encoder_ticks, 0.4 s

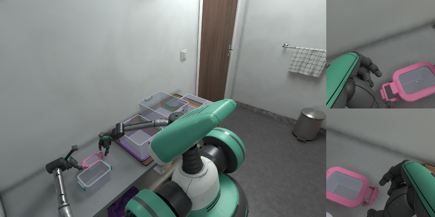R joints 96 12 -92 62 67 -46 68, 691 74 66, 0 42 -91, 100 0 0, 33, tips 15 14 124, 15 80 125, 6 44 74, -10 40 66, -22 39 59. L joints 65 38 -36 73 64 -64 24, 693 229 74, 1 -43 -90, -100 -2 0, 33, tips 14 -14 124, 14 -80 125, 6 -43 74, -10 -41 66, -21 -39 60. Torso joints 194. Base. Camera -167 347 866, 61 -58 -54, -71 -70 -6
3146,2187,1000,2759,2808,1528,2825,33,15,14,124,15,80,125,6,44,74,-10,40,66,-22,39,59,2788,2482,1639,2876,2771,1319,2326,33,14,-14,124,14,-80,125,6,-43,74,-10,-41,66,-21,-39,60,194,0,0,2048

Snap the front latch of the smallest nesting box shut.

3146,2191,1002,2761,2810,1528,2822,33,15,14,124,15,80,125,6,44,74,-10,40,66,-21,39,59,2774,2484,1641,2871,2774,1332,2314,33,15,-14,124,14,-80,125,6,-44,74,-10,-41,66,-21,-39,60,194,0,0,2048
